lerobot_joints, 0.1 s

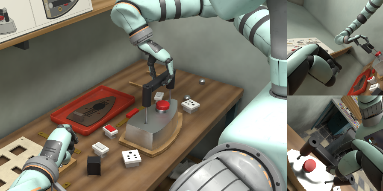R joints 105 61 -84 89 -105 144 -5, 459 -208 173, -1 0 -100, -100 -5 1, 17, tips 13 25 104, 19 55 105, 5 55 105. L joints 33 79 -35 125 14 24 47, 451 131 166, 33 -78 -53, -20 48 -85, 0, tips 18 -37 67, 15 -39 104, 5 -37 62. Torso joints 173. Base. Camera -43 596 650, 50 -72 -49, -82 -58 3
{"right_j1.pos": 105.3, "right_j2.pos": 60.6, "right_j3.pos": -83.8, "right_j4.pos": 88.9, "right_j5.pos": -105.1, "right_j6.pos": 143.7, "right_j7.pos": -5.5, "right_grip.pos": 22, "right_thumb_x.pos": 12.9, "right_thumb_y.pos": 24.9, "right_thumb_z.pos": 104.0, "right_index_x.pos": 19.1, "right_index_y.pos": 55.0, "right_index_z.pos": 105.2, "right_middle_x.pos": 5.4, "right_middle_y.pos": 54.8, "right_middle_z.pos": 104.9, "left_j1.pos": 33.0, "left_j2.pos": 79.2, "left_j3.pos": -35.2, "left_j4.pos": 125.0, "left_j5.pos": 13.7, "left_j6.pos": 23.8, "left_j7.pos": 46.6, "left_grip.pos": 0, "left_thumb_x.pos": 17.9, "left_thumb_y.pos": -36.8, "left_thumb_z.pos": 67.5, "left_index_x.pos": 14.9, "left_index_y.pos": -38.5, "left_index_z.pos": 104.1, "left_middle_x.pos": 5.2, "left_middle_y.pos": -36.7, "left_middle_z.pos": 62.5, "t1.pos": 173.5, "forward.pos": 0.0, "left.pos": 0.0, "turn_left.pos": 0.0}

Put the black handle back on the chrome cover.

{"right_j1.pos": 104.7, "right_j2.pos": 60.4, "right_j3.pos": -83.7, "right_j4.pos": 88.9, "right_j5.pos": -105.1, "right_j6.pos": 143.2, "right_j7.pos": -5.1, "right_grip.pos": 4, "right_thumb_x.pos": 14.3, "right_thumb_y.pos": 45.9, "right_thumb_z.pos": 96.0, "right_index_x.pos": 18.3, "right_index_y.pos": 44.2, "right_index_z.pos": 101.8, "right_middle_x.pos": 4.5, "right_middle_y.pos": 44.2, "right_middle_z.pos": 100.5, "left_j1.pos": 33.0, "left_j2.pos": 79.2, "left_j3.pos": -35.3, "left_j4.pos": 125.0, "left_j5.pos": 13.7, "left_j6.pos": 23.8, "left_j7.pos": 46.6, "left_grip.pos": 0, "left_thumb_x.pos": 17.8, "left_thumb_y.pos": -37.0, "left_thumb_z.pos": 67.4, "left_index_x.pos": 14.9, "left_index_y.pos": -39.3, "left_index_z.pos": 104.6, "left_middle_x.pos": 5.4, "left_middle_y.pos": -36.2, "left_middle_z.pos": 62.3, "t1.pos": 173.5, "forward.pos": 0.0, "left.pos": 0.0, "turn_left.pos": 0.0}
